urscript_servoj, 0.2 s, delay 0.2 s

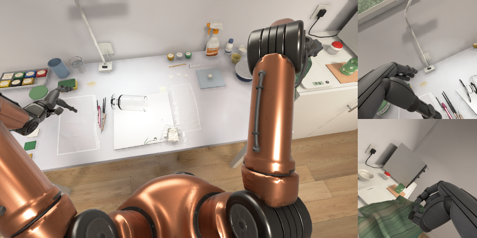R joints -3 56 -58 77 110 -21 -52, 552 -613 1067, 24 -41 -88, 7 -90 44, 0, tips 14 35 89, 16 46 91, 5 38 53, -8 36 47. L joints 17 46 -27 99 -66 -50 59, 561 359 958, 35 -42 -84, -94 -16 -31, 81, tips 13 11 103, 18 -89 104, 3 -90 105, -11 -90 102. Torso joints 185. Camera 47 -11 1558, 50 -8 -86, -16 -99 0
servoj([-0.0468, 0.9724, -1.0199, 1.3395, 1.9229, -0.3734, -0.9091]) # right
rq_move(255) # right
set_thumb([0.014, 0.035, 0.089]) # right
set_index([0.016, 0.046, 0.091]) # right
set_middle([0.005, 0.038, 0.053]) # right
set_ring([-0.008, 0.036, 0.047]) # right
servoj([0.3039, 0.8108, -0.4758, 1.7257, -1.1546, -0.8681, 1.0381]) # left
rq_move(0) # left
set_thumb([0.013, 0.011, 0.103]) # left
set_index([0.018, -0.089, 0.104]) # left
set_middle([0.003, -0.090, 0.105]) # left
set_ring([-0.011, -0.090, 0.102]) # left
set_torso([0.185])

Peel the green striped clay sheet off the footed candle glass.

servoj([-0.2943, 1.0763, -1.1422, 1.5800, 1.8527, -0.3611, -0.6269]) # right
rq_move(254) # right
set_thumb([0.016, 0.044, 0.084]) # right
set_index([0.018, 0.035, 0.085]) # right
set_middle([0.005, 0.037, 0.053]) # right
set_ring([-0.008, 0.035, 0.048]) # right
servoj([0.3048, 0.8128, -0.4754, 1.7252, -1.1533, -0.8693, 1.0365]) # left
set_thumb([0.013, 0.010, 0.103]) # left
set_middle([0.003, -0.089, 0.105]) # left
